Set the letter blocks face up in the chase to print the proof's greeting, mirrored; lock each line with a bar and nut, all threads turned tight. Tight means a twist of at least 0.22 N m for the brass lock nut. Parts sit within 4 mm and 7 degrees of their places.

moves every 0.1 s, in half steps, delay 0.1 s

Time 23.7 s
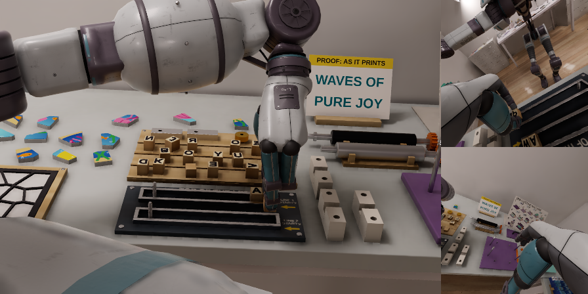C527 R593549418500600500538500593119t521486652i530630654m506630655e608548295 L521612441500600500495500600005t522459652i524422654m509445579e421569433

hold
hold
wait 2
L502500499e498472504
Le495450507
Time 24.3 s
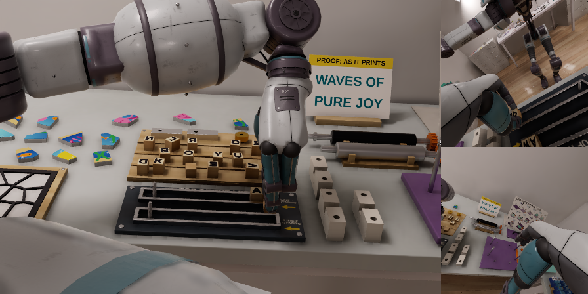C527 R593549418500600500538500593119t521486652i530630654m506630655e608548295 L521612440500600500495500600005t522459652i524422654m509445579e421569433

Le495438507
Le495442504
Lt501491498i502510497m500499499e500440503
Le500440500
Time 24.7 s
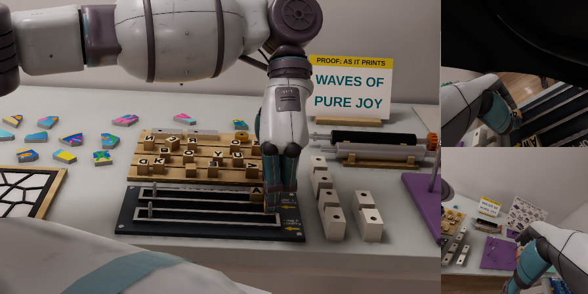C527 R593549418500600500538500593119t521486652i530630654m506630655e608548295 L521612440500600500495500600005t522459652i524422654m509445579e420558434

Le503440497
L500500500e505448496
hold
hold
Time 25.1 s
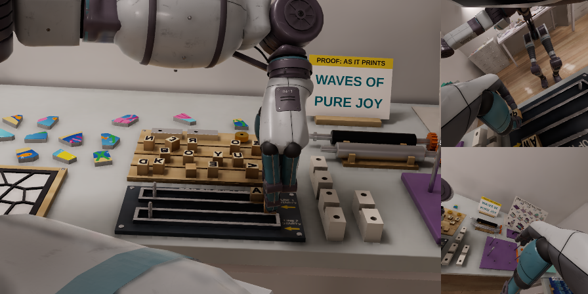C527 R593549418500600500538500593119t521486652i530630654m506630655e608548295 L521612440500600500494500600006t522460653i524423654m509444579e420546433

hold
hold
hold
L497498503
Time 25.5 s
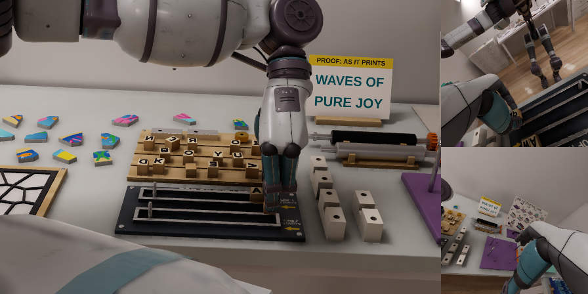C527 R593549418500600500538500593119t521486652i530630654m506630655e608548295 L521613440500600500495500600006t522460653i524423654m509444579e420546433

L495498504
L497504505
L498512501
L500520500
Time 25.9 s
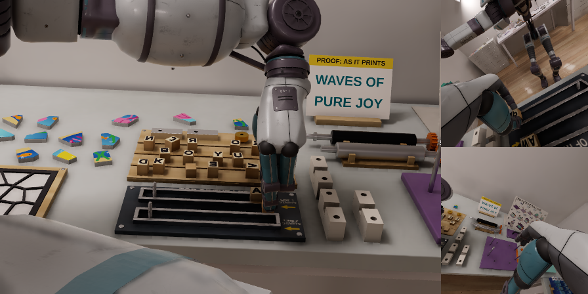C527 R593549418500600500538500593119t521486652i530630654m506630655e608548295 L520613441501600500495500600006t522460653i524423654m509444579e420546433

L500520500
L503520500
L503516500
L503512500
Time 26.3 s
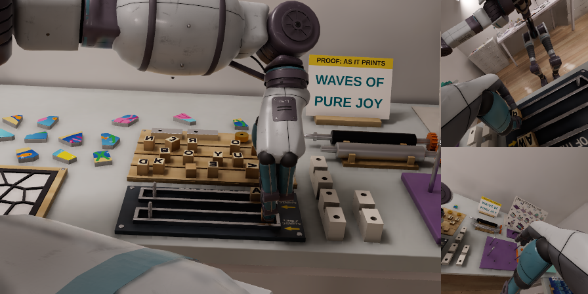C527 R593549418500600500538500593119t521486652i530630654m506630655e608548295 L520617441500600500495500600006t522460653i524423654m509444579e420548434

L503508500501498502500
hold
L501502502500500500500
hold
